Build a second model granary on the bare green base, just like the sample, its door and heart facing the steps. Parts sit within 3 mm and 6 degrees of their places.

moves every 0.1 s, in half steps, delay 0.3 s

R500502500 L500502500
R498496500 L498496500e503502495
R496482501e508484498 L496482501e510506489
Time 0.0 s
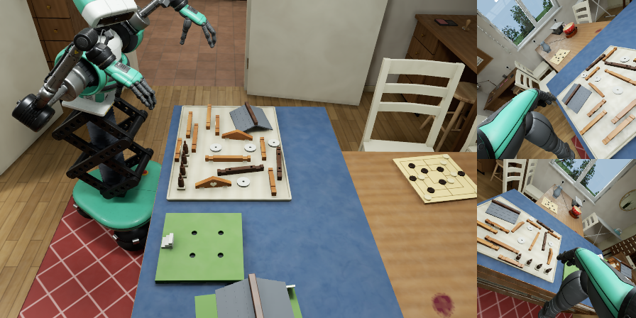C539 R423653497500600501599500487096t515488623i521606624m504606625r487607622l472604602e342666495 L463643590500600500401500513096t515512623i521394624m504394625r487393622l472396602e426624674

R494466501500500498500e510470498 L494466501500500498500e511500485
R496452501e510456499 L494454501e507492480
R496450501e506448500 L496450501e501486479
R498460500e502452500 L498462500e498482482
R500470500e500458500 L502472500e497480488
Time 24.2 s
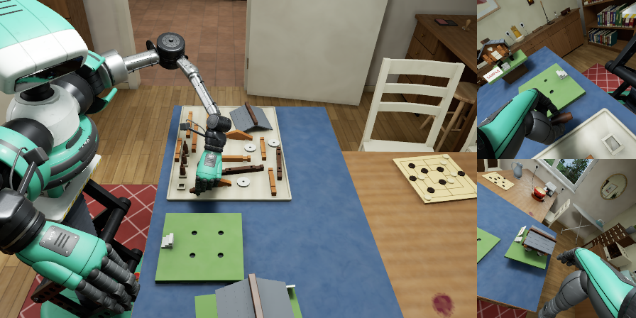C539 R451627323500600501599500488096t515488623i521606624m504606625r487607622l472604602e368639321 L475708456486599501506500600005t516467624i516439625m506455563r490458556l478459551e446634546

L514502466500488461500e509456469
L511506470501490465500e510480475
L511504470502492467500e512518489
Re500494500 L512508472504490466500e513556501
L518506466504488458500e517572494
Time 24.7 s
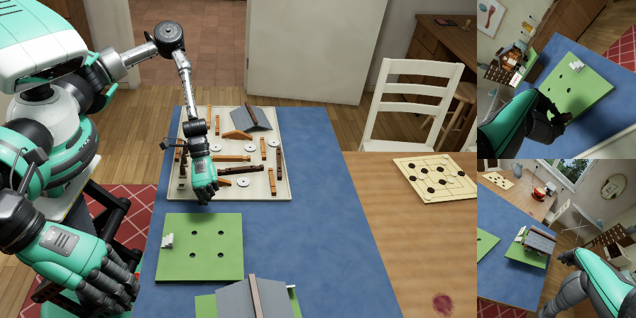C539 R451626323500600501599500488096t515488623i521606624m504606625r487607622l472604602e368639321 L481707445529596500494501600005t516467624i516439625m506455563r490458556l478459551e447621540

L523508459506486449500e524574471
L523510453507484445500e530564447
L523510451509484444500
L521516451510484448500
L520516456511486452500
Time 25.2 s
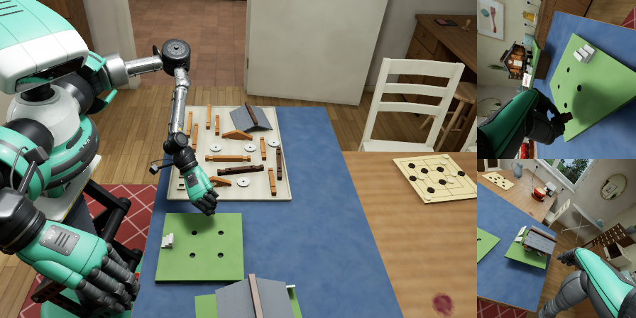C539 R451626324500600501599500488096t515488623i521606624m504606625r487607622l472604602e368639321 L487708435562578509484502599005t516467624i516439625m506455563r490458556l478459551e453639533

L516520465509490461500
L513524476507492469500
L507526488506494482500
L501522496
L500514500
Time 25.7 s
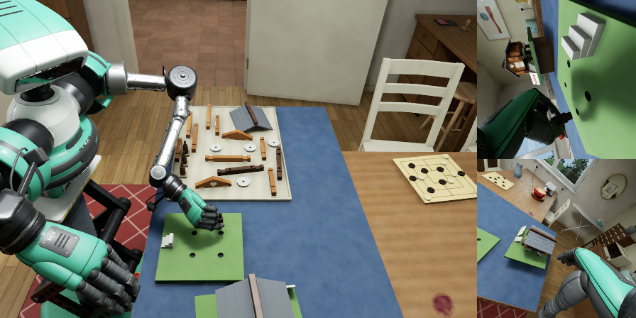C539 R451627323500600501599500488096t515488623i521606624m504606625r487607622l472604602e368639321 L492710425585549521474503597005t516467624i516439625m506455563r490458556l478459551e458651514

L499508502500502500500
hold
hold
hold
hold
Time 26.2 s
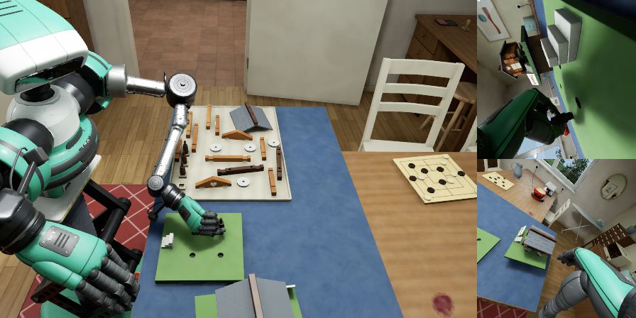C539 R451627323500600501599500488096t515488623i521606624m504606625r487607622l472604602e368639321 L493713424586546522474503596005t516467624i516439625m506455563r490458556l478459551e458653512

L500502500498500500500
L500506500
L498512500
L499514502e501494496
L500514500t503487496e501494496
L502512500
L500514500
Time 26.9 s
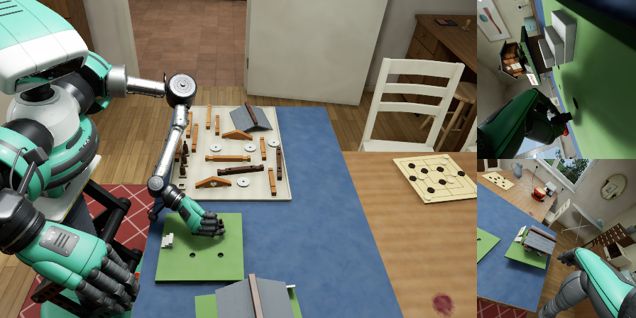C539 R451627323500600501599500488096t515488623i521606624m504606625r487607622l472604602e368639321 L492715425586546522474503596005t516467624i516439625m506455563r490458556l478459551e458653512

L500510500
hold
hold
Lt501493498i500507498
Lt500499500i500501500
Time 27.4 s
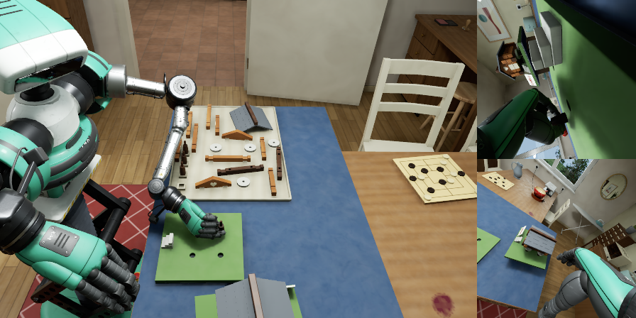C539 R451627324500600501599500488096t515488623i521606624m504606625r487607622l472604602e368639321 L493717424586546522474504596005t516467624i516439625m506455563r490458556l478459551e457654511

Lt500501500i500499500
Lt501501500i501498500
L500502500t501502500i500498500
L500498500t501503500i500498500
L500488500t500505500i500496500m500501504r500502502l500501502
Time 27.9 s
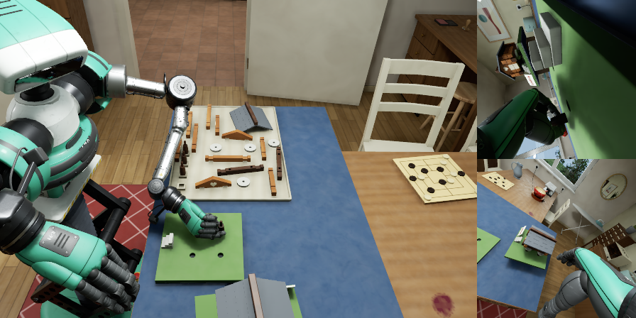C539 R451627323500600501599500488096t515488623i521606624m504606625r487607622l472604602e368639321 L492717424586546522474503596008t515468624i516437626m506455563r490458556l478459551e457654511

L500474500t499505500i499496500m500502507r500502506l501502505
L499450502m500501508r500500505l500501504
L497428505m500500506r500500503e505452519
L492422518m500500505r500500502l500500502e502444531
L483430531t499497500i500503500m500500504r500501505l501501504e496452542
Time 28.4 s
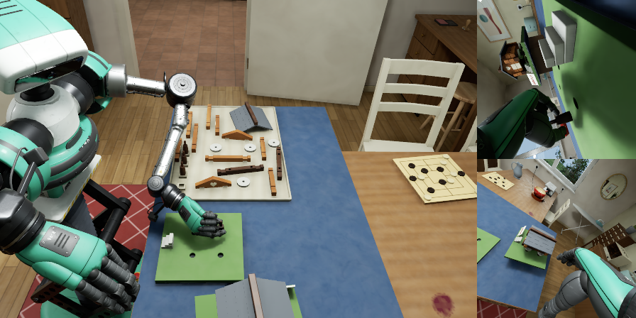C539 R451627323500600501599500488096t515488623i521606624m504606625r487607622l472604602e368639321 L492713424586546522474503596014t516474624i515432625m506457567r490460560l478460554e458653512

L481456538t499495500i500505500l501501504e492466543
L482484535t500495500i500506500e492482535
L489504523t500496500i500506500e495494522
L495512512t500496500i500506500e498498507
L499510502t500496500i501506500e500498500
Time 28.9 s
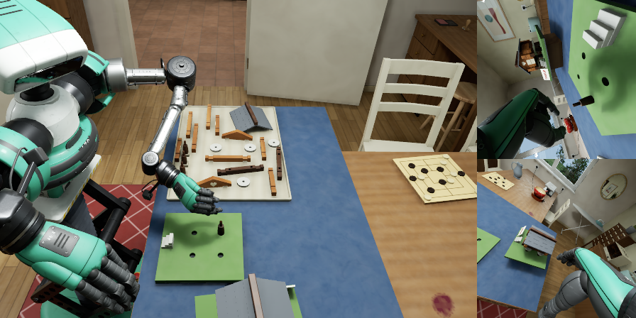C539 R451626323500600501599500488096t515488623i521606624m504606625r487607622l472604602e368639321 L489696431586546521474504597011t515471624i515435626m507457574r490460566l479461559e457643521

Lt500496500i501505500
L500504500t500496500
Lt500499500
Lt500498499i500504499
Lt500504501i500496501m499500504
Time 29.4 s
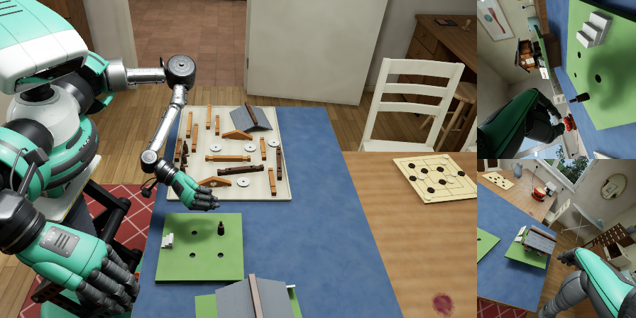C539 R451627323500600501599500488096t515488623i521606624m504606625r487607622l472604602e368639321 L488697433586546522474503596001t515466624i516443626m507457574r490460566l479461560e457643523

Lt499518503i501478503m499498520
Lt500535502i502466503m498477542
Lt500540499i506459499m500445545
Lt501530497i505474497m501446530
Lt500518496i505485496m502463509
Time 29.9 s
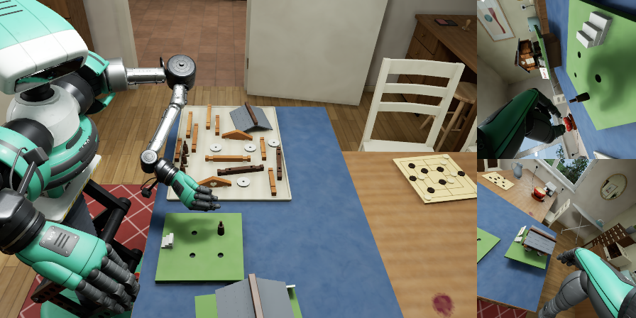C539 R451627323500600501599500488096t515488623i521606624m504606625r487607622l472604602e368639321 L488697433586546522474503596025t514480627i517425629m505454596r490460566l479461560e457643523

Li503490497m501483500
Lm500491500
Li501493498
Lm500497500
L501500504500500502500t500492502i500503501m500503500
